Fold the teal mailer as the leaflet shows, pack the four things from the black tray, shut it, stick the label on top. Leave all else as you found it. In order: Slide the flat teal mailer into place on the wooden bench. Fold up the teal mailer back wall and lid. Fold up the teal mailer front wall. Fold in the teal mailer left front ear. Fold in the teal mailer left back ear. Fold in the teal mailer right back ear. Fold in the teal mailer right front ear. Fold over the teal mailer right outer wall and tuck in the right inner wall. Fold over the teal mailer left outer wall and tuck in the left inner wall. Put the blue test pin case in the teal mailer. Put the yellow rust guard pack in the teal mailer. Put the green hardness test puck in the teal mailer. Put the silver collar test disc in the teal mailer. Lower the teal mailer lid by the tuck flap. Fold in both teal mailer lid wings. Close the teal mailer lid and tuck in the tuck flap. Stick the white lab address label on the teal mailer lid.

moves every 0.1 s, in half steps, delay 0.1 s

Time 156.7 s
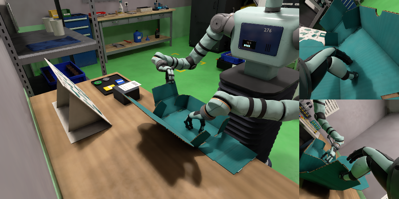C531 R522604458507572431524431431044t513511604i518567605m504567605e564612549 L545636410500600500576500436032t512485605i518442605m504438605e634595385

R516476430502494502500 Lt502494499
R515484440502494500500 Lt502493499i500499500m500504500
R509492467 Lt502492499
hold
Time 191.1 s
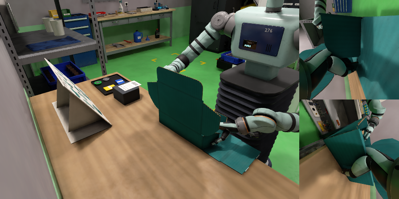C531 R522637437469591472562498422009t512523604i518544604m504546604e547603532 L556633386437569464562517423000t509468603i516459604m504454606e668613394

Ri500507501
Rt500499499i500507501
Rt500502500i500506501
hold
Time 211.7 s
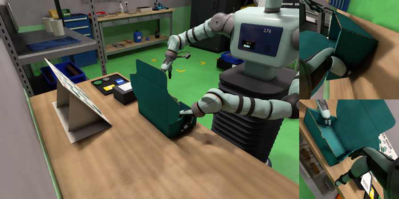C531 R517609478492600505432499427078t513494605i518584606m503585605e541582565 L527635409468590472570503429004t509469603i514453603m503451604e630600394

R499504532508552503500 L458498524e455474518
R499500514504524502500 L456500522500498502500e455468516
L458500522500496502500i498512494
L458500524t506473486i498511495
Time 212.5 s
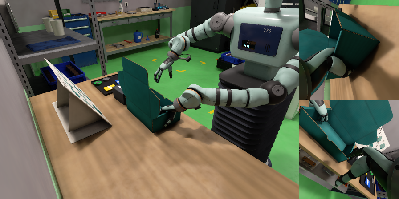C531 R516610484493599512413500450078t513494605i518584606m503585605e540582564 L512635418468590471572503431004t509468602i516453604m503450604e613591404

Lt507474487i501516492
R502498500 Li500514493
hold
R504498500 Li498512495
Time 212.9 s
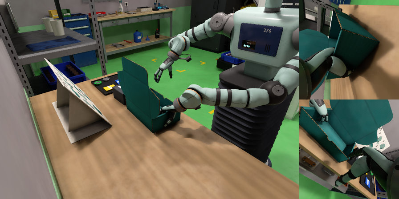C531 R516610484493599512413500450078t513494605i518584606m503585605e540582564 L511635418468590471572504431004t509468603i520454603m503450604e613591404

Li496508497
R504498500
Li498512494m501509496
hold
L502498500
hold
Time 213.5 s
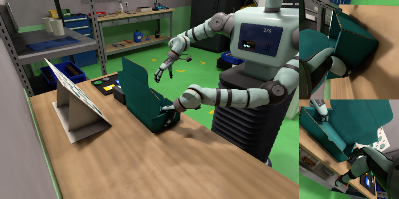C531 R516610484493599512413500450078t513494605i518584606m503585605e541582564 L512635418468590471572503431004t509468602i518453604m503450604e613591404

hold
hold
L502496500
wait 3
Lt507475488
L504498500t504488496i499506498m500504498
Lt500501500i500499500m500501500
L504498498m500499500
Lt500501500i500499500m500498500
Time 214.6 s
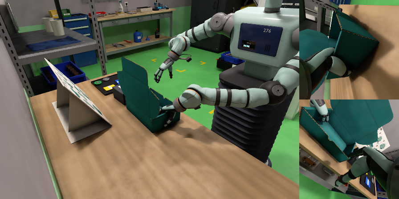C531 R516610484493599512413500450078t513494605i518584606m503585605e541582564 L511635418468590471572504431005t509469603i518452604m503449604e613591404

Lt500501500i500498500m500498500
L504498500t500503500i500497500m500497500
Lt502511501i500489501m500491501
Lt503511501
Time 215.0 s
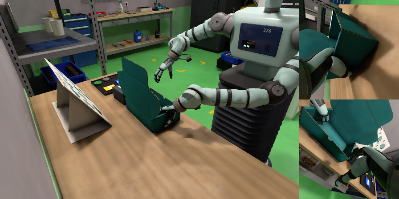C531 R516610484493599512413500450078t513494605i518584606m503585605e541582564 L511635418468590471572503431010t508471603i518450604m503447604e613591404

Lt503508501m500495501
Lm500499500
hold
Lt501501500
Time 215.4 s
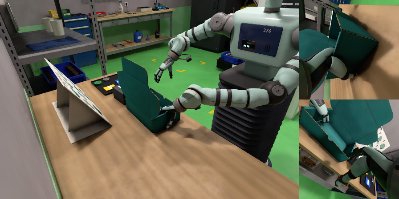C531 R516610484493599512413500450078t513494605i518584606m503585605e541582564 L511635418468590471572503431029t512481604i518440605m503439605e613591404

L504494500
L504490500498502500500
L504468498500510500500
L506436495502518498500
L508420497507516493500
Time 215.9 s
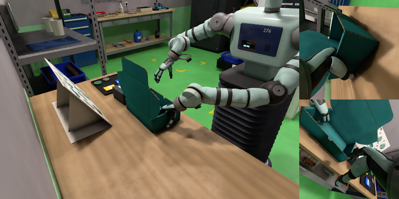C531 R516610484493599512413500450078t513494605i518584606m503585605e541582564 L512632418467590472570503428030t512482604i518440605m503440605e613590403

L512420501519506488500
L527422491525496484500
L546420480524492480500
L573436459519492484500
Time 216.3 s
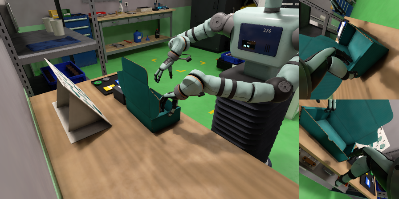C531 R516610484493599512413500450078t513494605i518584606m503585605e541582564 L515616417474595484566506425030t512482604i518440605m503440605e613584397

L597464441513492491500
L610480430509492493500
L614486427507492493500
L612486429507490493500
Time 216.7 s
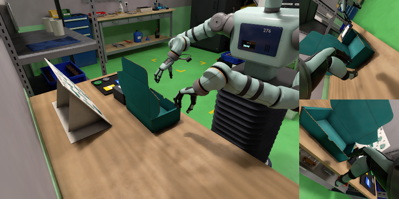C531 R516610484493599512414500450078t513494605i518584606m503585605e541582564 L534607406482598493571508430030t512482604i518440605m503440605e627586382

L612486429507490493500
L612486427505492493500
L612486427507492493500
L612486429507492493500e604486472
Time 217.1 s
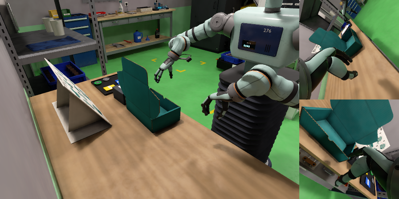C531 R516610484493599512413500450078t513494605i518584606m503585605e541582564 L559604390485599496576509436030t512482604i518440605m503440605e651586370

L612486429507492493500e603484480
L612486429507490493500e603474486
L612486429507490493500e602468493
L612486429505492493500e596466499
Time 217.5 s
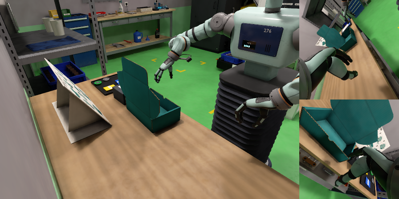C531 R517610484493599512414500450078t513494605i518584606m503585605e541582564 L584601374489599501581510442030t512482604i518440605m503440605e675583366

L612486429505492493500e591464504
L582488448506494495500
L536492479
L508496495
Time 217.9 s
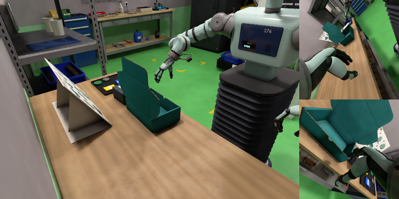C531 R517610484493599512413500450078t513494605i518584606m503585605e541582564 L606599360491600505584510447030t512482604i518440605m503440605e694576366

hold
L500498502
hold
hold
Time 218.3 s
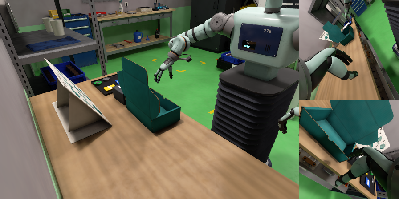C531 R516610484493599512413500450078t513494605i518584606m503585605e540582564 L606599360492600505585509447030t512482604i518440605m503440605e695575366

R502496502 L506498501
hold
hold
hold
R502496502 L502496502 B501498500
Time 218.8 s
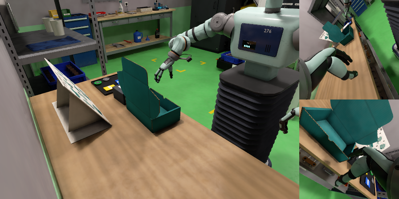C531 R517610484493599512413500450078t513494605i518584606m503585605e540582564 L607599360492600505585509448030t512482604i518440605m503440605e695575367

B502492500
B505482500
B508472500
B511463501
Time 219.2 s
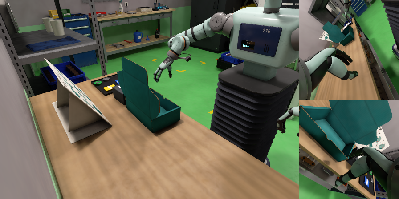C531 R515609485492599512414499450078t513494605i518584606m503585605e537582566 L605599361492600505585510448030t512482604i518440605m503440605e692575369

R493502509 B513455501
B515448500
B517443500
B518440501
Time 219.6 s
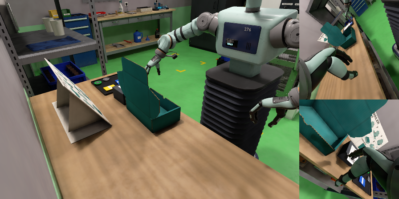C531 R497610498493599512414500450078t513494605i518584606m503585605e521582579 L588599374492600505585509448030t512482604i518440605m503440605e676575381

B518438501
B518437501
B518438501
B518441500
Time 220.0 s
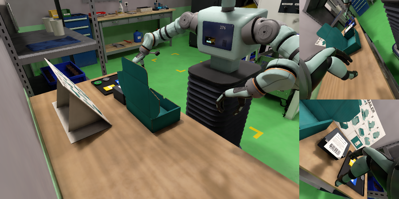C531 R474610515493599512414500450078t513494605i518584606m503585605e498582595 L565599391492600505585509448030t512482604i518440605m503440605e653575399

B516446500
B514452501
B512459501
B510468500
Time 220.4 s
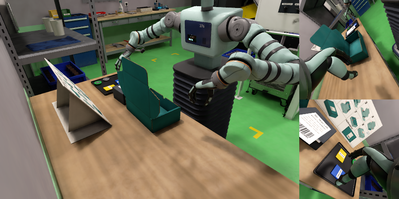C531 R453610531493599511414500449078t513494605i518584606m503585605e477582611 L544599407493600505585509448030t512482604i518440605m503440605e633575414

B507477500
B504487500
hold
hold
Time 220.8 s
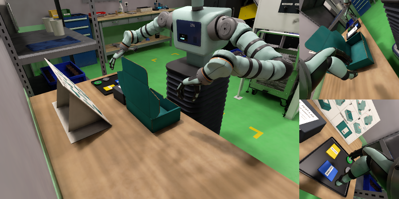C531 R444610538493599511414500449078t513494605i518584606m503585605e468582617 L535599414493600505585509448030t512482604i518440605m503440605e624575421

hold
hold
hold
R495528507
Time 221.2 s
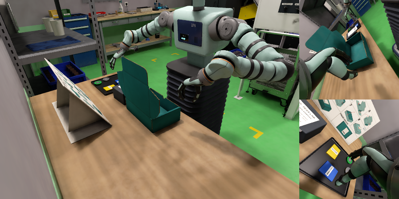C531 R445609537493599512414500449078t513494605i518584606m503585605e468582617 L536599413492600505585509448030t512482604i518440605m503440605e624575421

R495558507
R495566509
R495560507
R498536504
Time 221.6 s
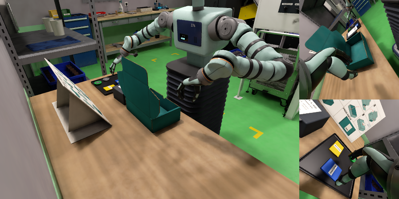C531 R444620538493599512414500449078t513494605i518584606m503585605e472587619 L536599413492600505585509448030t512482604i518440605m503440605e624575421

hold
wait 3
R500498502
hold
hold
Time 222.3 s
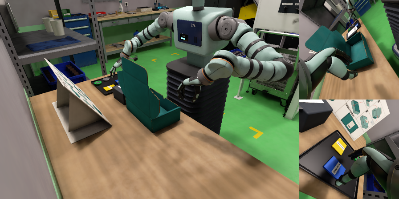C531 R443625538493599512414500449078t513494605i518584606m503585605e474588619 L536599413492600505585509448030t512482604i518440605m503440605e624575421

R500496502
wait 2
R500506500t500502500i500498500m500498500
R498516500500502500500t500505500i500496500m500496500
R498518500m500496500
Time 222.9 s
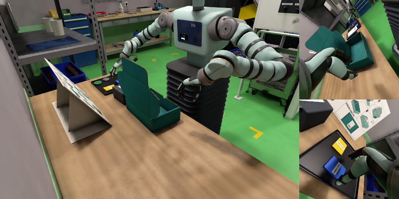C531 R443626538493599512414500450076t513495605i518583606m503584605e474589619 L536599413492600505585509448030t512482604i518440605m503440605e624575421

R500518500t500504500i500497500m500495500
R500518500500502500500t500504500i500497500m500496500
R500516500i500499500m500499500
R500516500t500514501i500492501m500496500
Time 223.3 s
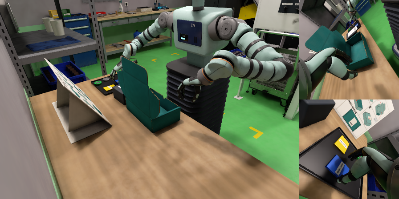C531 R442631538493599512413500451065t513501605i518578606m504578605e475591619 L536599413492600505585509448030t512482604i518440605m503440605e624575421

R500518500t499500500i500501500m500499500
R500518502t500510500i500494500m500496500
R502516502t500495499i500502499m500501500
R502508502t500495499m500501500
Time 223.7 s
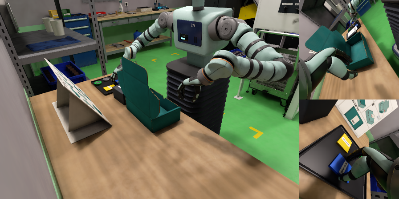C531 R442635538493599512413500451055t512508605i518574606m504576605e476593618 L536599413492600505585509448030t512482604i518440605m503440605e624575421

hold
R500498502t500497500
hold
Rt500503500i500498500m500497500
Rt500504500i500495500m500495500
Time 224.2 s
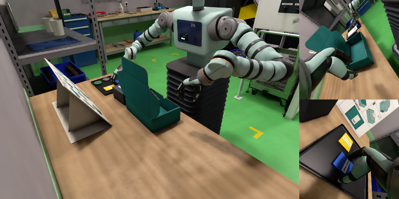C531 R442636538493599512413500451062t512502605i518577605m504577605e477593618 L536599413492600505585509448030t512482604i518440605m503440605e624575421

R502498502t500504500
Rt500504500i500495500m500495500
R502496502t500504500i500495500m500495500
Rt500504500i500495500m500495500
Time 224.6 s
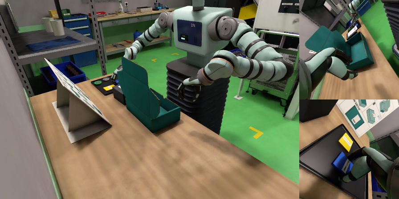C531 R442636538493599512413500451052t513507605i518571605m504571606e477593618 L536599413492600505585509448030t512482604i518440605m503440605e624575421

Rt500504500i500495500m500495500
Rt500499500i500498500m500499500
Rt500507500i500496500m500498500
Rt501515499i500492499m500496499
Rt501521497i500489498m500494498
Ri499489498
R502498502t501521496i499487498m500492498
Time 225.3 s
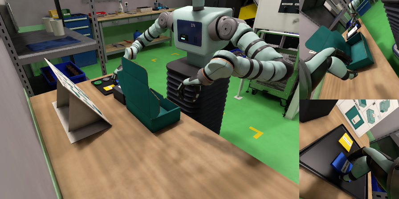C531 R442636538493599512413500451045t513510605i518567605m504568605e477593618 L536599413492600505585509448030t512482604i518440605m503440605e624575421

Rt501520497
hold
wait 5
R507454491500492500500
R516412478500484500500
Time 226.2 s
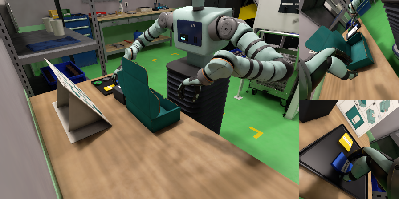C531 R443635538493599512413500450045t513510605i517567605m503568605e477593618 L536599413492600505585509448030t512482604i518440605m503440605e624575421

R528408455500470500500
R540418432500454500500
R549442419500446500500
R552468413500444500500
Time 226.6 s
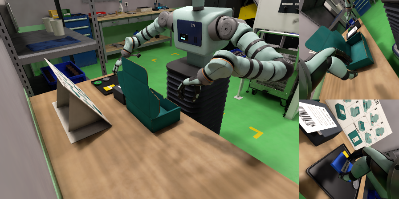C531 R449617526490599510430500429045t513510605i517567605m503568605e470588613 L536599413492600505585509448030t512482604i518440605m503440605e624575421

R554482409500442498500
R556488406498440498500
R556490406498440498500
R556490406498440500500
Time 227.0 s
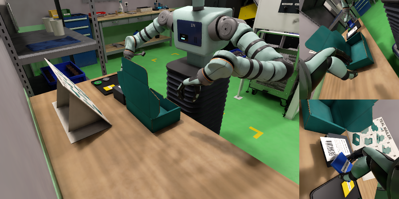C531 R461614505487599505467500405045t513510605i517567605m503568605e464589598 L536599413492600505585509448030t512482604i518440605m503440605e624575421

R558492406498442500500
R557492404498444498500
R559494400498452498500e509502399
R563494398498460500500e518502392
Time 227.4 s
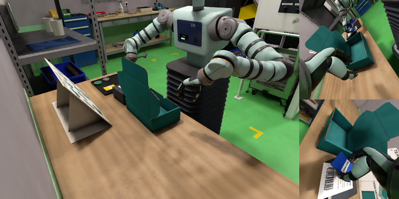C531 R473613483486599499509501400045t513510605i517567605m503568605e462589579 L536599413492600505585509448030t512482604i518440605m503440605e624575421

R565494396498462500500e524496389
R564494394498464500500
R566494391498466500500
R565498396498468500500
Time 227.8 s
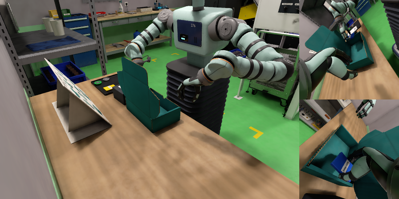C531 R487613459487599496537501407045t513510605i517567605m503568605e467587554 L536599413492600505585509448030t512482604i518440605m503440605e624575421

R557506402496470500500
R546518413496474500500
R526544435498484500500
R506566457498492500500
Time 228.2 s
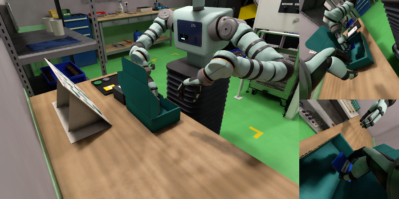C531 R498617438489599493555501417045t513510605i517567605m503568605e479582533 L536599413492600505585509448030t512482604i518440605m503440605e624575421

R496572474
R495568484
R497552494e519500488
R500534500e505492493
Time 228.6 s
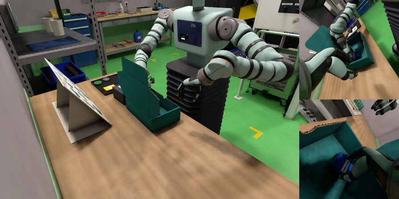C531 R498633432489599493557500418045t513510605i517567605m503568605e488584526 L536599413492600505585509448030t512482604i518440605m503440605e624575421

R500516502e504494496
R500502504
hold
hold
hold
